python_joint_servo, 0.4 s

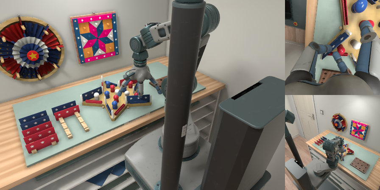R joints 40 -54 -19 143 2 54 43, 401 -62 87, 5 0 -100, 86 -50 4, 10, tips 0 -15 156, 102 0 153, 0 13 157, -102 0 153. Torso joints 555. Base. Camera -294 425 630, 68 -49 -55, -59 -81 -1
arm.servo_j([0.702, -0.940, -0.336, 2.489, 0.027, 0.941, 0.743])
arm.gripper.move(0.010)
arm.move_thumb(0.000, -0.015, 0.156)
arm.move_index(0.102, 0.000, 0.153)
arm.move_middle(0.000, 0.013, 0.157)
arm.move_ring(-0.102, 0.000, 0.153)
torso.move(0.555)
base.move(0.000, 0.000, 0.000)

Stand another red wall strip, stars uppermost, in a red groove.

arm.servo_j([0.590, -1.052, -0.201, 2.294, 0.034, 1.018, 0.844])
arm.gripper.move(0.016)
arm.move_thumb(0.000, -0.018, 0.157)
arm.move_index(0.123, 0.000, 0.139)
arm.move_middle(0.000, 0.018, 0.157)
arm.move_ring(-0.122, 0.000, 0.140)
